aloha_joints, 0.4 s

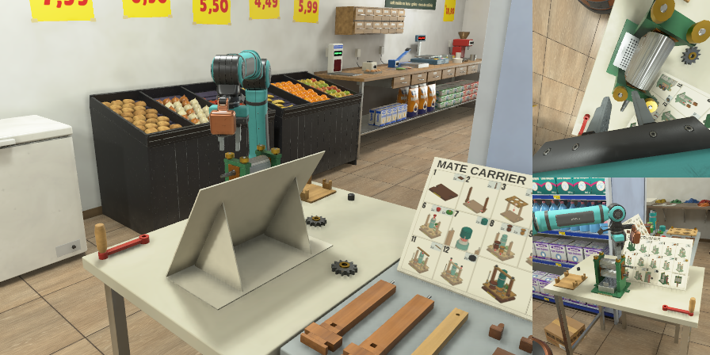R joints 33 9 78 0 92 -1, 641 -376 1058, 0 0 -100, 53 85 0, 36. Base. Camera 1889 -863 1401, -85 42 -31, 44 90 0
[0.574, 0.164, 1.370, -0.004, 1.603, -0.021, 0.33, 0.000, 0.000, 0.000]

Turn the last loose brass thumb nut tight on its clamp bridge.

[0.577, 0.156, 1.414, -0.001, 1.565, -0.898, 0.33, 0.000, 0.000, 0.000]
